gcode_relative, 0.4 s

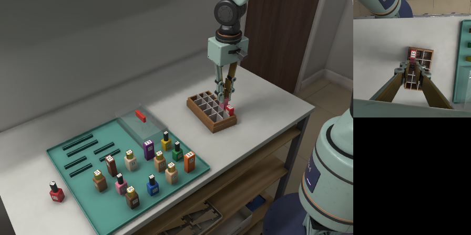R 484 -168 109, -2 2 -100, 81 58 0, 19. Base. Camera 528 831 827, 11 -76 -64, -99 -13 -2

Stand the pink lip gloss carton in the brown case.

G91 G1 X-1.4 Y1.2 Z-23.9 A-1.1 B-1.1 C0.0 S14.5
